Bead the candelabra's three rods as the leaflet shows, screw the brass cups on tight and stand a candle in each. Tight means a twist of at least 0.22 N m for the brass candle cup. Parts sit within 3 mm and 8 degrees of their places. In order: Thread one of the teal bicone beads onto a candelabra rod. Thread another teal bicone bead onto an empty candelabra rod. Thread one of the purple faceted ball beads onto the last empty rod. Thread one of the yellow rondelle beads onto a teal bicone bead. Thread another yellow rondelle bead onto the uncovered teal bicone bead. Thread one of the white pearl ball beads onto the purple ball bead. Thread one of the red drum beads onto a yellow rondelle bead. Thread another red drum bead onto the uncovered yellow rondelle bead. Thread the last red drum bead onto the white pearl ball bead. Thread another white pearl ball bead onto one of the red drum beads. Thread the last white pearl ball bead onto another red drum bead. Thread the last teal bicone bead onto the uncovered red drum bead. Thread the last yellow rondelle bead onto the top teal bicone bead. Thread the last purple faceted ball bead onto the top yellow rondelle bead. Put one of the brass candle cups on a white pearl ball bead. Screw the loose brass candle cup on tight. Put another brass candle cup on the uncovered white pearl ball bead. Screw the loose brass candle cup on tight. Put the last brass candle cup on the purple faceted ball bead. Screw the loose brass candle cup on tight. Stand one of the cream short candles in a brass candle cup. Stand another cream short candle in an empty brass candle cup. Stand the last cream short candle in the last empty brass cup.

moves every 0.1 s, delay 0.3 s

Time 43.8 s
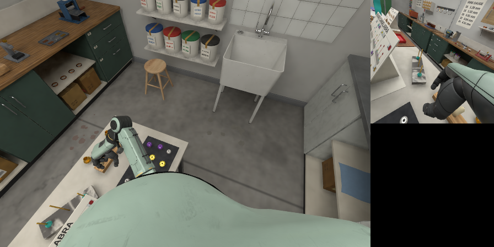C557 R408702320503596474402498481027t519524649i520588650m508552590r487549579e477662272

R541513533500504498500
R541513532500504499500
R541514533501505499500
R541515532501505499500
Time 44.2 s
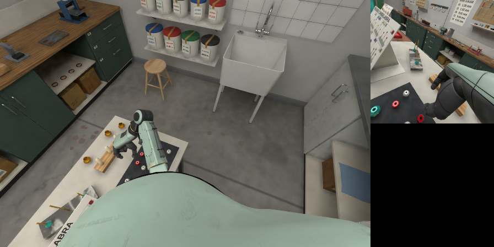C557 R427707335501596473401498489027t519524649i520588650m508552590r487549579e483662277

R540515531501504499500
R539516530501504499500
R536516528501505499500
R531514524501505498500
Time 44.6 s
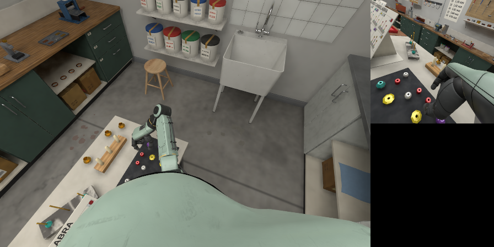C557 R445714349499596473400498496027t519524649i520588650m508552590r487549579e489659285

R525512519501504498500
R519510514501503499500
R512508509
R506506505501501499500
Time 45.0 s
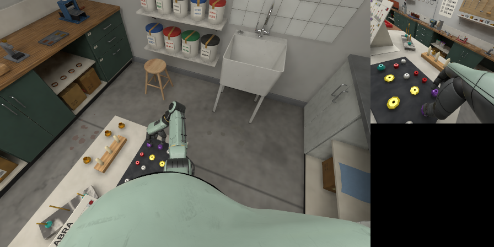C557 R460721361498596473400499503027t519524649i520588650m508552590r487549579e494654294

R503503502
hold
hold
hold
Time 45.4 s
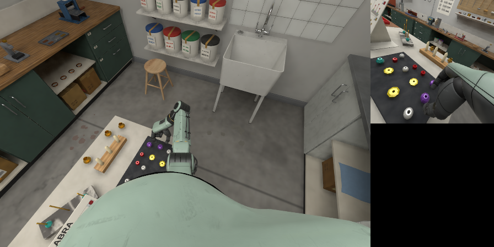C557 R465724364499597474400500506027t519524649i520588650m508552590r487549579e497651299

hold
R495505498
R492510496
R493515495
R495519496
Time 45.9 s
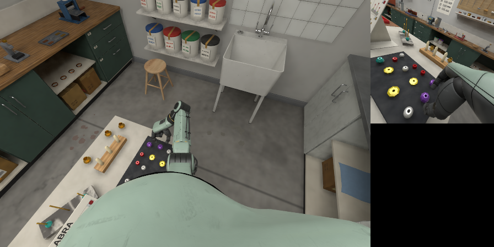C557 R465724365499597474400500506027t519524649i520588650m508552590r487549579e497651299

R497520498
R499517500
R500512500
R500508500
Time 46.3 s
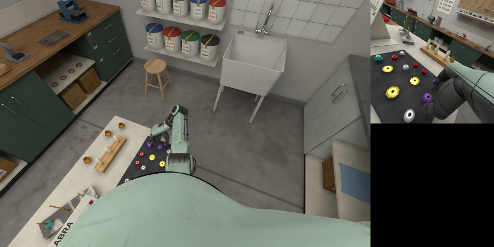C557 R462730363499597474400500505027t519524649i520588650m508552590r487549579e496651299

R500504500
hold
hold
Rt500504500i500497500
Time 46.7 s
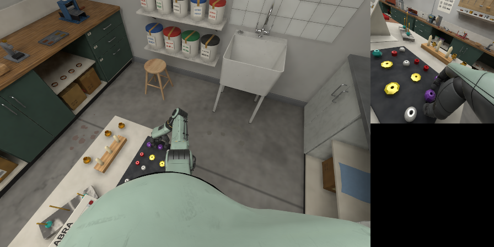C557 R462736362499597474400500505027t519524649i520588650m508552590r487549579e495649301

Rt500506500i500495500
Ri500495500
Rt500505500i500495500
Rt500504500i500495500
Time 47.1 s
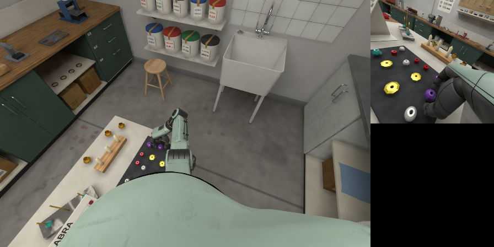C557 R462737363499597474400500506022t519527649i520586650m508552590r487549579e495649301

Rt500504500i500495500
Rt500501500i501494500
Rt500503499i500496499m500500499
Rt500505498i500495498m500500496r500500497
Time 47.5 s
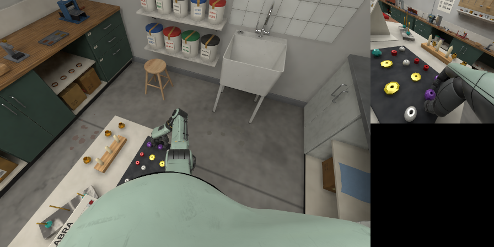C557 R462737363499597474400500506016t520532649i520581650m508552590r487549579e495649302

Rr500500496
Rt501507499i501495499m500500496
Rm500500496r500500497
Ri501494499r500500497
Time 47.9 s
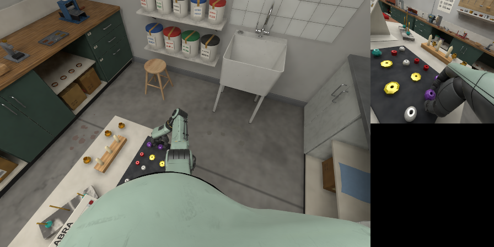C557 R462737363499597474400500505015t519532648i520579650m508552587r487549578e495649301

Rm500500497r500501497
hold
R500496500
R500490500m500501499r500501499
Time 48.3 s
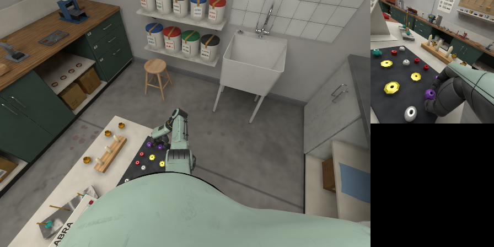C557 R462737363499597474400500506014t520533649i521580650m508552583r487549573e495649301

R498486498
R494485495499498500500
R488485491499496500500
R480485486500494500500
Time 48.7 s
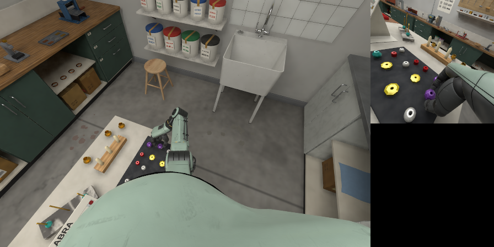C557 R462734363499597475400500506014t520533649i521580650m508553581r486550572e495650300

R472485479500493500500
R466483474500492501500
R462482471499492501500
R461483471499492500500
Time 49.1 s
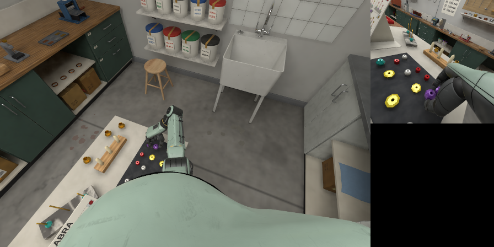C557 R455727357501597475400500499015t520533649i521580650m508553580r486550571e493653295

R460484471499492500500
R460485470499492500500
R460485470499493501500
R460485470499493501500
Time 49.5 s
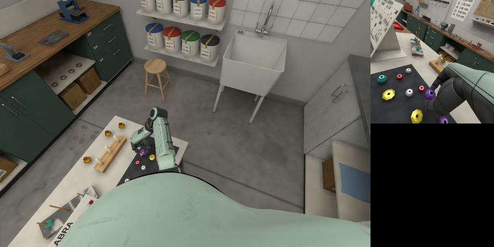C557 R438719345504597475401501486015t520533649i521580650m508553580r486550571e487658286

R460486470499493501500
R460486470499493501500
R460486470499493501500
R460486470500493500500
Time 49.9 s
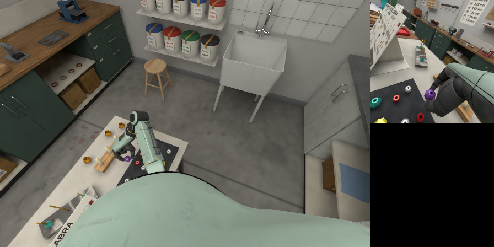C557 R418712330507597476404500473015t520533649i521580650m508553580r486550571e479660279

R460486470500493500500
R459486470499493501500
R459486470499493501500
R460486470499493501500
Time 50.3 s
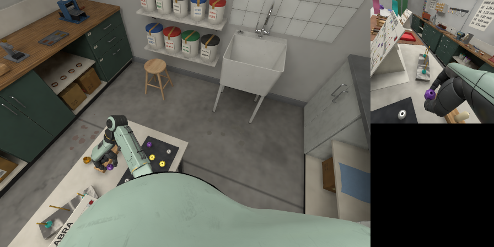C557 R402706318510597477407501464015t520533649i521580650m508553580r486550571e473660277

R460487470499493501500
R460487470500493501500
R460487470500492501500
R460487471500492501500
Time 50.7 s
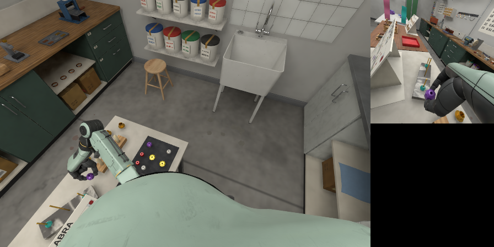C557 R382699302513597477412500452015t520533649i521580650m508553580r486550571e460656275

R462488473500493501500
R467489475500493500500
R473491479499493500500
R478492484499494501500
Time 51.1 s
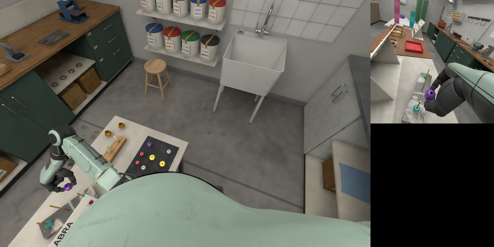C557 R366695291515597479418500443014t520533649i521580650m508553580r486550571e451652275

R484494488500496501500
R490496493500498501500
R495498496500499501500
hold
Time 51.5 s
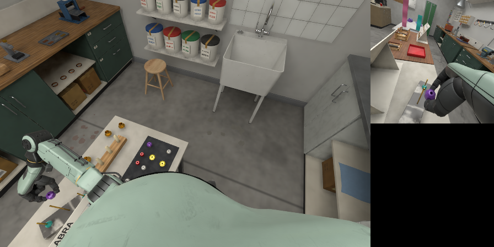C557 R355691282518596480424500435014t520533649i521580650m508553580r486550571e440645274

hold
hold
hold
hold
R502501492
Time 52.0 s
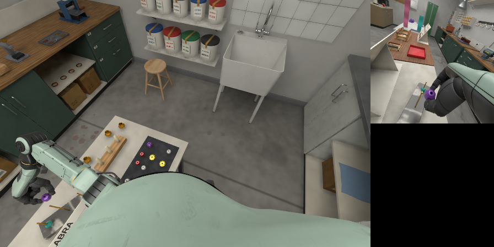C557 R353690281517597481425500434014t520533649i521580650m508553580r486550571e437643274

R503502485
R503506484
R502508487
R502510492
R501508498
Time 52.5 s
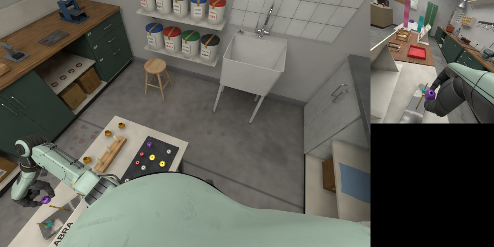C557 R354691277517597481425500434015t520533649i521580650m508553580r486550571e439646271

R500507501
R500507500
R500509500
R500513500
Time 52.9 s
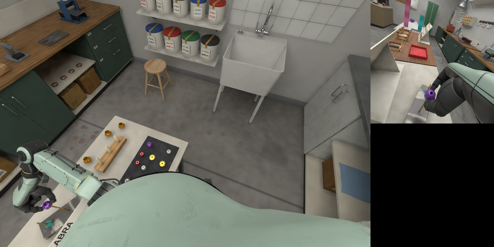C557 R354695274517597481425500434015t520533649i521580650m508553580r486550571e440647270

R500521500
R500529500
R500534500
R500536500
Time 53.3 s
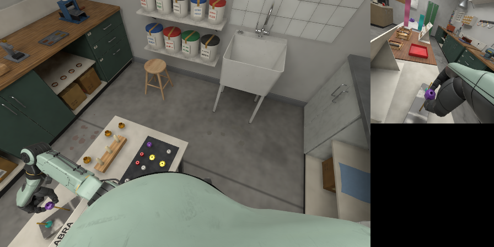C557 R354699274517597481425500434015t520533649i521580650m508553580r486550571e440647270

R501536500
R501535501
R500531501
R499525501
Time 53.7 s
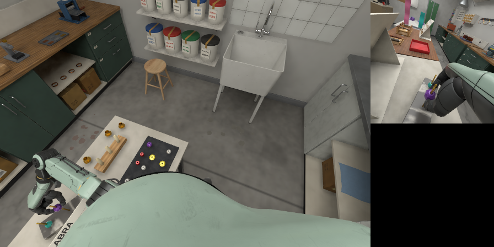C557 R354714274518596480425500433015t520533649i521580650m508553580r486550571e439646270

R500517500
R501510500t500504499i500495499
R500505500t500501500i500498500
R500501500t500499500i500501500
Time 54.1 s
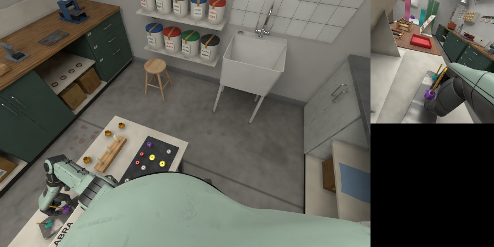C557 R354729274518596480425500434014t520533649i521580650m508553580r486550571e434640273

hold
Rt500499500i500501500
Rt500499500i500501500
Rt500497500i500503500
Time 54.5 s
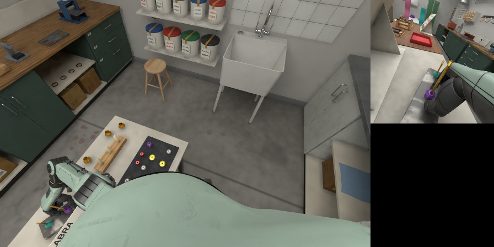C557 R354731274517597480425500434016t520532649i520581650m508553580r486550571e433640274

Rt500496500i499504500
Ri499502500m500500503r500499503
Rm500501504r500498506
Rm500501504r500499506
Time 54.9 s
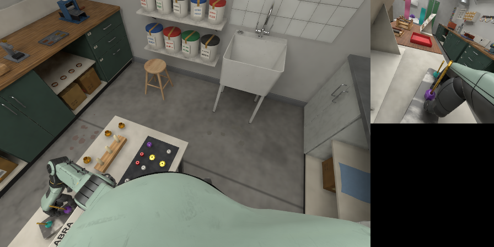C557 R354731274517597481425500434018t520530649i520583650m508553580r486550571e433640273

Rm500500503r500499504
Rm500500503r500500503
hold
Rm500500502
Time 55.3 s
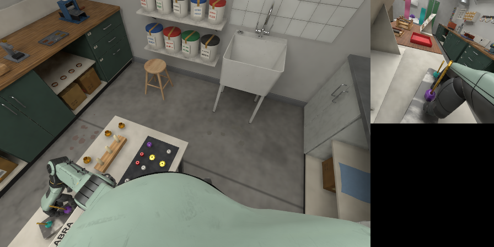C557 R354731274517597481425500434023t520528649i520585650m508554584r487549577e433640273

R500498500m500500502
R500492500
R500484500m500500502
R500474500m500499502
R501466500t500499500i500501500
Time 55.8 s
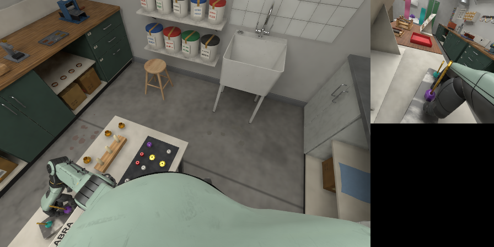C557 R354731274517597481425500434023t520527649i520585650m508553587r487549580e433640273

R500458500t500496500i500504500
R500453500
R500452500t500497500
R500455500
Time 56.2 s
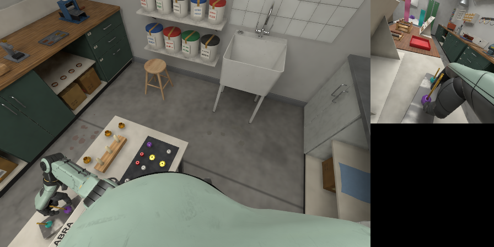C557 R354720274517597481425500434022t520527649i520585650m508552590r487549580e439646270

R502463501
R504470504
R511479511499502500500
R518487518500505500500
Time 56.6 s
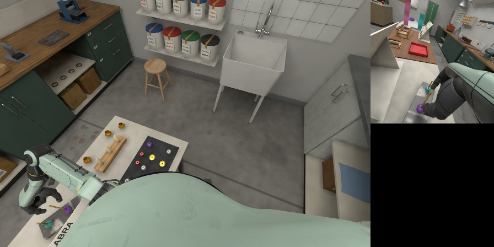C557 R354699274516597481425500434028t520524649i520589650m508552590r487549580e441648269

R528496525500506500500
R534502530500506500500
R537509532501506501500
R539512533501505501500
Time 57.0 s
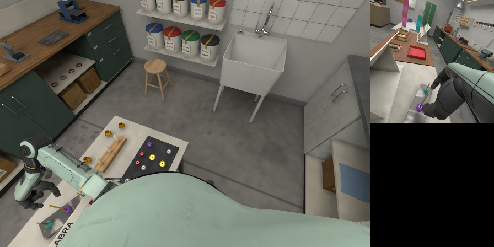C557 R359689278515597481423500437028t520523649i520589650m508552590r487549580e445650271

R539514533501505500500
R539515533501505500500
R540517532501504500500
R539517532501503499500
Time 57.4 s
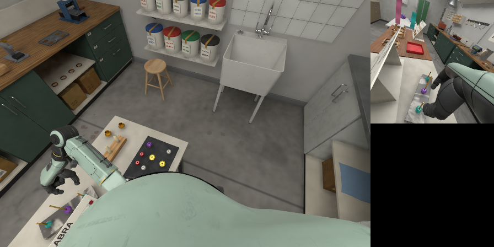C557 R375692292511597480417498444028t520523649i520589650m508552590r487549580e457656272

R539518531501503499500
R539517531502503500500
R540518530502503500500
R540518530501503500500
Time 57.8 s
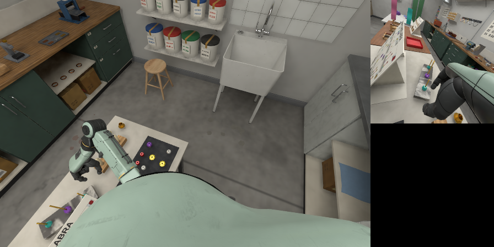C557 R395700309509598481413498451028t520523649i520589650m508552590r487549580e469659275

R540518530501503500500
R540518530502503499500
R541518529502503499500
R541517528
